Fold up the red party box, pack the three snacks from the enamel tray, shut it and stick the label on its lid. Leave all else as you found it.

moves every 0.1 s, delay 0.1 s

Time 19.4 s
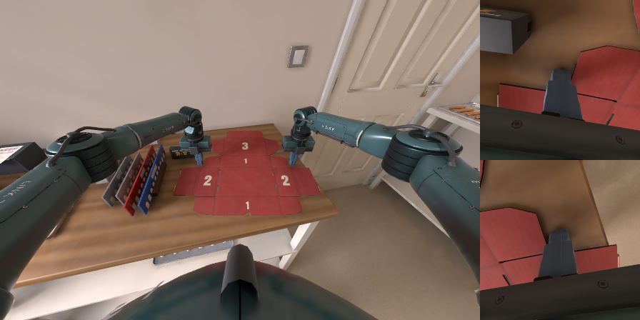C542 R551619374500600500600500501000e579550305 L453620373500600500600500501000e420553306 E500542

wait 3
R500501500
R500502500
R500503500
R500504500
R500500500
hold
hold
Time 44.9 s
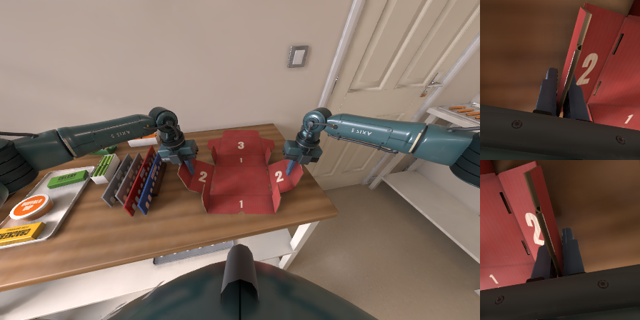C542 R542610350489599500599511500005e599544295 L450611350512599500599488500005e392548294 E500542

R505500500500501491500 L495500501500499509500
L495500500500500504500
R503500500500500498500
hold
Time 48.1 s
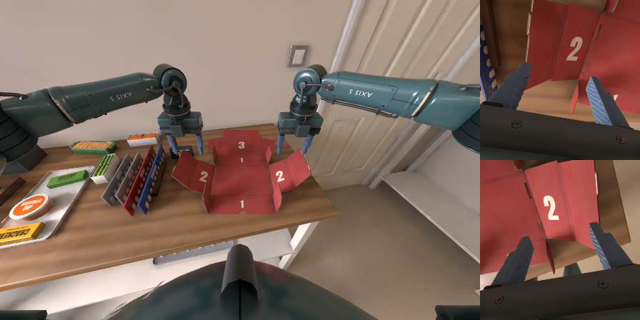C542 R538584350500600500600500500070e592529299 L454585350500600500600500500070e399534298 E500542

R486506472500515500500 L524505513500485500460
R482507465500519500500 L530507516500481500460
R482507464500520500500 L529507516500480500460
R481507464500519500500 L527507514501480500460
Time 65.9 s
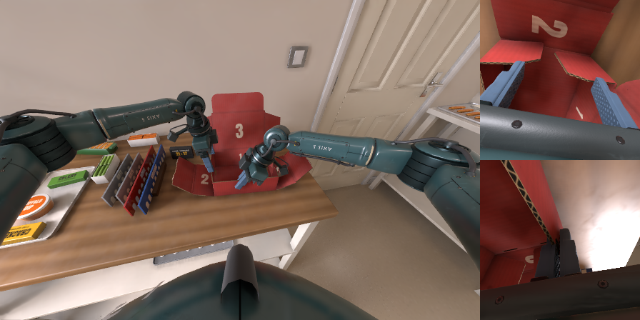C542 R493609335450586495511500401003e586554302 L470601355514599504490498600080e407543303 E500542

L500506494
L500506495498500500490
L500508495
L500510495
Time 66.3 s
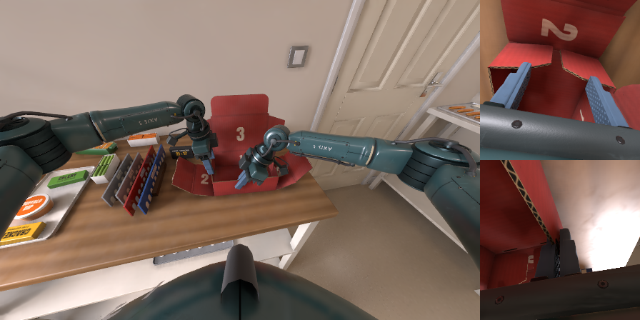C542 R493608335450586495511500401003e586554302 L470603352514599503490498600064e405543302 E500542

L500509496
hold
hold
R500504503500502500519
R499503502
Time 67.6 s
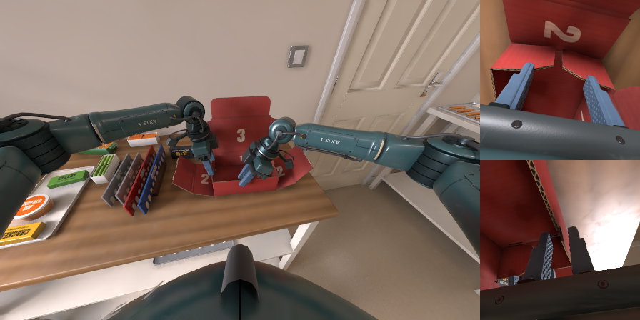C542 R498601336451587495512501401017e590550301 L470603351515599503490499600062e405543302 E500542

R528486507506485499500
R528492508508483499500
R528495508508483499500
R528495508508483499500e512495492
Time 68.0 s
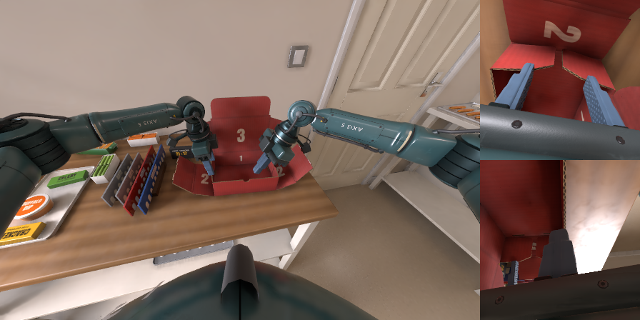C542 R510594338452588493531509405000e596547297 L470603351515599503490499600062e405543302 E500542

R528494508508482499500e510495493
R528495508508482499500e510495493
R528495508508482499500e509497493
R528495508508483499500
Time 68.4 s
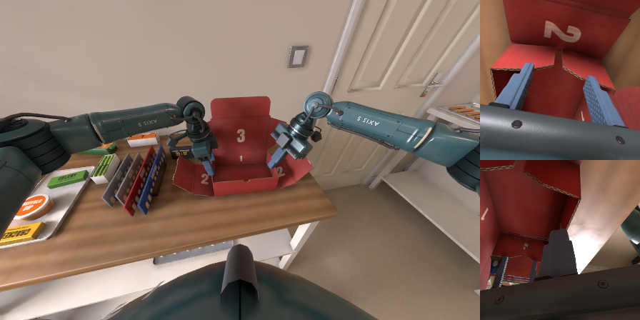C542 R522591342455589492554519418000e600545294 L470603351515599503490499600062e405543302 E500542

R528494508508483499500
R527496508508482499500
R526496510508482499500
R526497511508482499500
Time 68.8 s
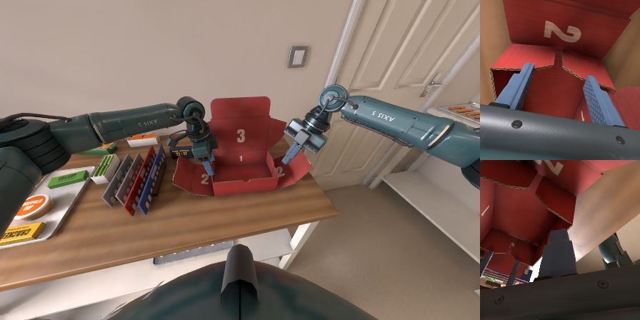C542 R533589345458591491573527437000e604545292 L470603351515599503490499600062e405543302 E500542

R525498512508482500500
R524499513508483500500
R523501515508483499500
R522502516509482499500
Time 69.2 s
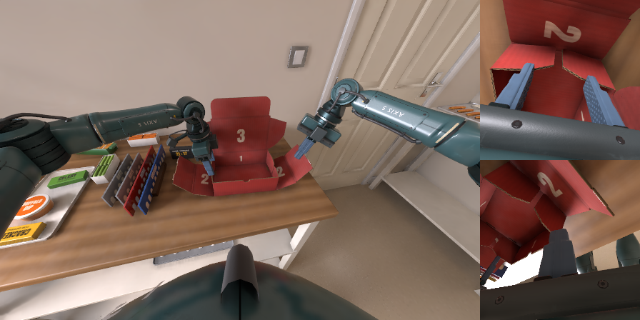C542 R544588350461592492586533461000e605545291 L470603351515599503490499600062e405543302 E500542

R521502517509482499500
R521503516508482499500
R520504516508483499500
R519506515508484499500
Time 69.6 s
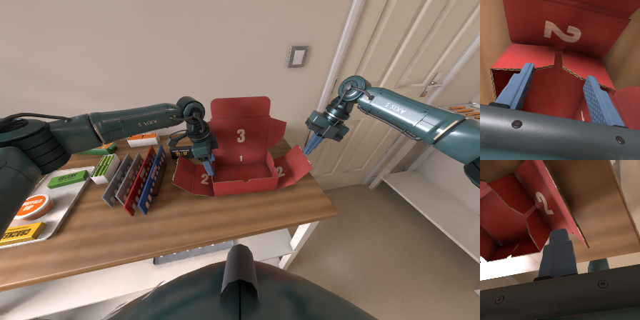C542 R553589356464593493593535489000e604545292 L470603351515599503490499600062e405543302 E500542

R515513512506487499500
R508521508504491499500
R500529504502495500500
R492531501501498502530
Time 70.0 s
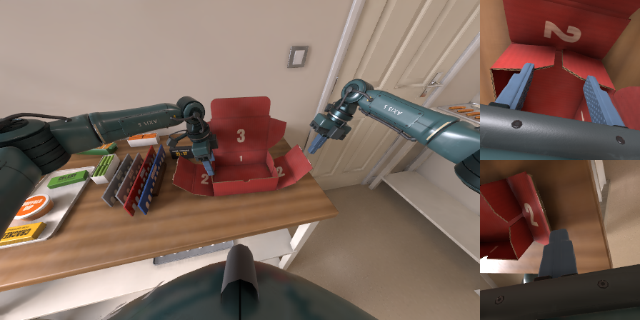C542 R559594361466594495593535510000e602547293 L470603351515599503490499600062e405543302 E500542

R481524499500500507500
R472512497499500512540
R469503497498500515540
R468499496498500517540
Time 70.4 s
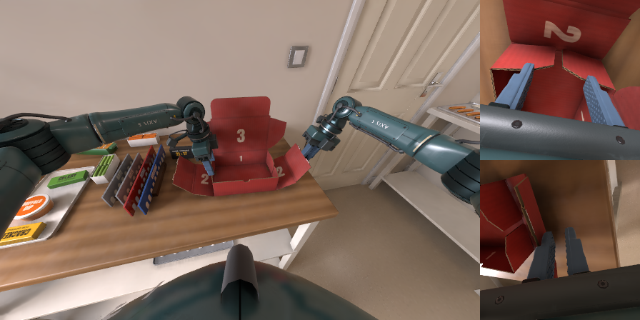C542 R553603361458590495590543511018e601553293 L470603351515599503490499600062e405543302 E500542

R469498497497500518532
R472496497498500518500e498511499
R470496497498500514500e496508501
R465495496499500509500e494506503
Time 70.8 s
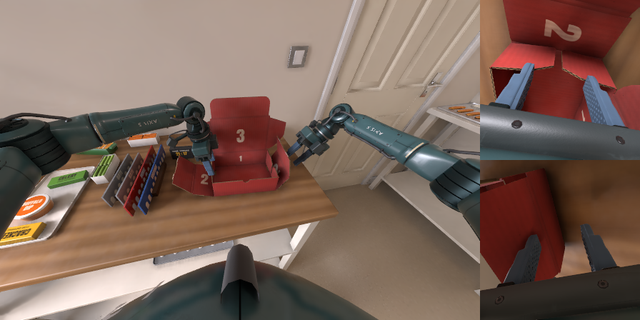C542 R541602359436577492576564510055e600558293 L470603351515599503490499600062e405543302 E500542

R462497496499500505500e491506505
R465501496e491503506
R473505498501501496500e492499506
R480507499503501491500
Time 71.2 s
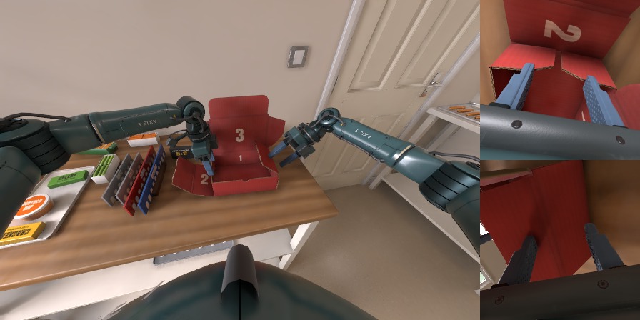C542 R526600358430571491570571509060e597560295 L470603351515599503490499600062e405543302 E500542

R489507501504501486500
R495506502505502483500
R497505503506502482500
R498505503506502481495
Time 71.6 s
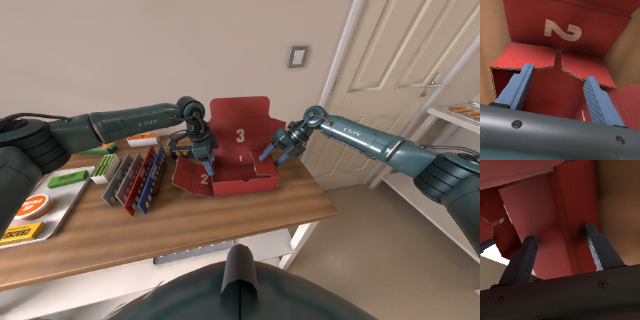C542 R521603357443582497582557511060e594556297 L470603351515599503490499600062e405543302 E500542

R498505503506502481500
R499505503506502481500
R499506503507501482500
R499507503507501482500
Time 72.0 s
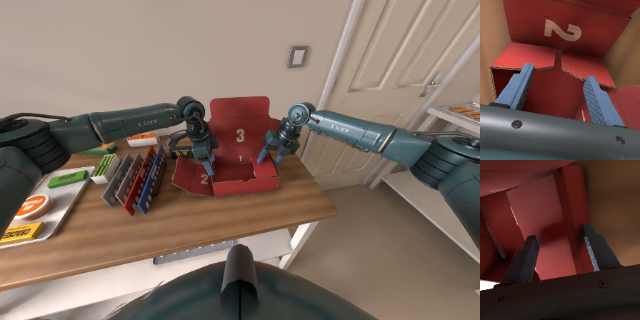C542 R520604358467594506594532512055e590550301 L470603351515599503490499600062e405543302 E500542

R500507504507501483500
R501507504508501484489
R503509504511501488500
R505510504513501492480
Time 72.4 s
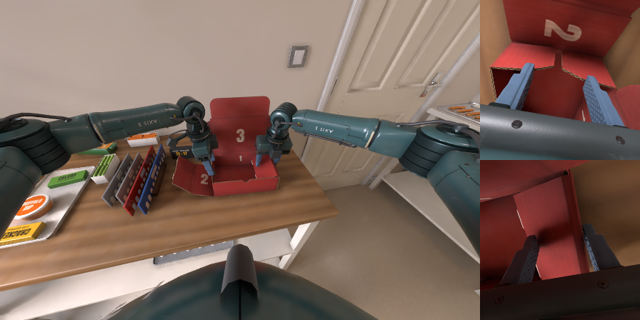C542 R520607359491598517599507513054e584546304 L471603351515599503490499600062e405543302 E500542

R505512504515500496500
R504514503517499499490
R504516502518499500500
R503516500517499500486
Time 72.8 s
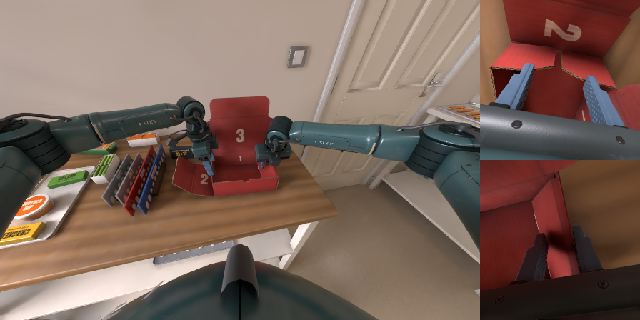C542 R523610361500592539599495512029e587546303 L470603351515599503490499600062e405543302 E500542

R505513500511499499500
R507515499503500499490
R508517499500502497490 L499509499
R507519499499502496490
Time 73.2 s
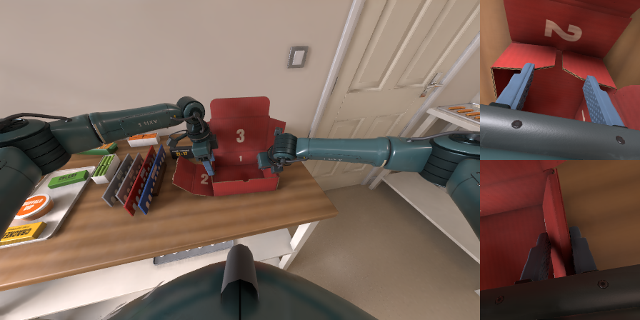C542 R523611362495584554599496514024e592548301 L470603351515599503490499600062e405543302 E500542

R507520499498502496490
R507521499498502495490
hold
hold
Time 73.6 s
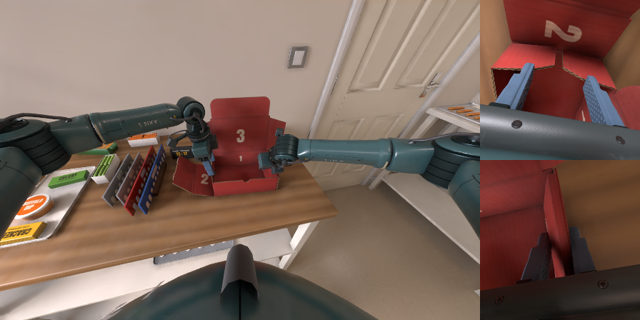C542 R523611362495583555599497514023e592549300 L470603351515599503490499600062e405544303 E500542

R508521499497502495500
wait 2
R508516499
R507512499
R507507499
R507504499
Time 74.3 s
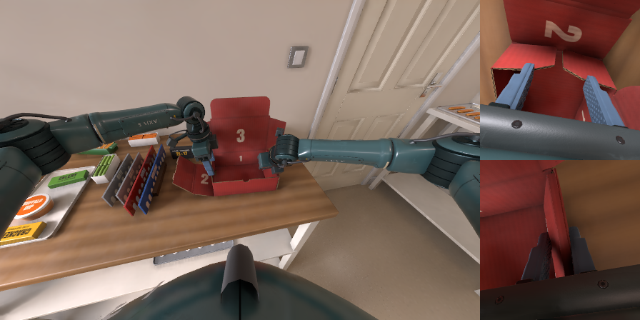C542 R524611362494583555599498514023e592549300 L470603351515599503490499600062e405543302 E500542

R507503499
R505503500498501495490
R504503500499501496490
R504503500499501496490 L499508499499500501500
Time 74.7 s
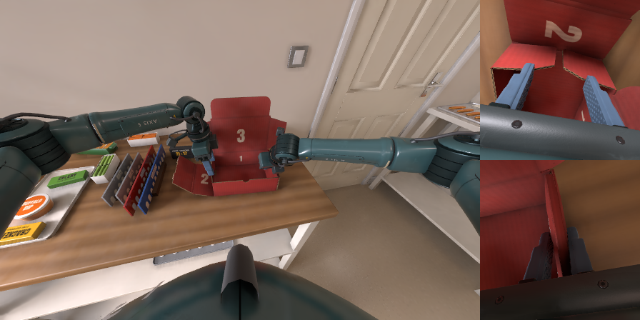C542 R524611361496584554599496513019e592548300 L470603351515599502491499600062e405543302 E500542

R504503501499501496490
hold
hold
hold
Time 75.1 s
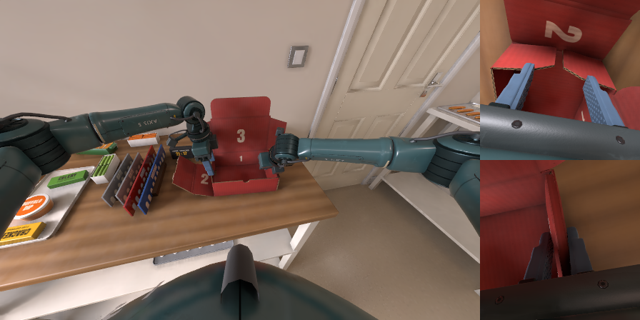C542 R524611361497584554599496513019e592548300 L470603351514599502491499600062e405543302 E500542

R503505501499501496492
R502504501499501496492
R501504501499501496494
R500504500499500496495
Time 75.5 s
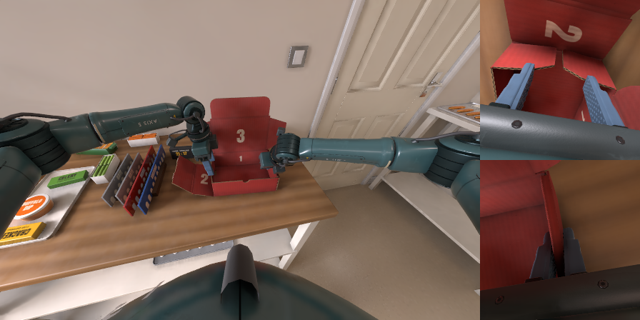C542 R525611361497584554599496513010e592548300 L470603351514599502491499600062e405543302 E500542

R500503500499500497495
R500504500499501497495
R500504500499501497500
hold
R500506500499501497507
R500510500
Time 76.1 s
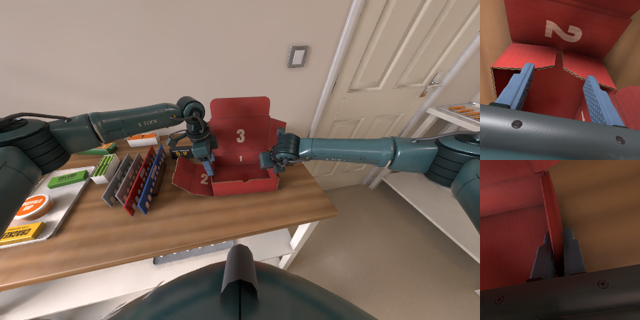C542 R525611361497584554599496513010e593548300 L470603351514599502491499600062e405543302 E500542

R500514500
R499517500499500498507
R499519500498500498507
R499518500
